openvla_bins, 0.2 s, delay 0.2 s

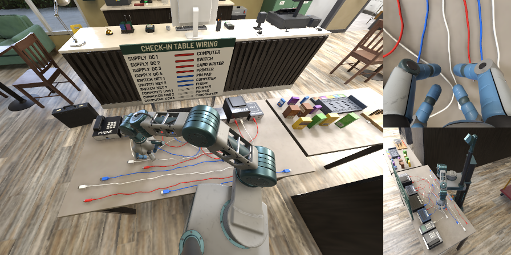R -233 145 708, -1 59 81, -78 50 -37, 37, tips 0 -28 157, 28 0 157, 0 28 158, -28 0 157. Base. Head 16 54. Camera 721, 0 -59 -81

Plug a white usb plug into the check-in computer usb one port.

108 133 124 129 122 118 60 128 128 128 128 128 128 128 128 128 128 128 128 128 128 128 128 128
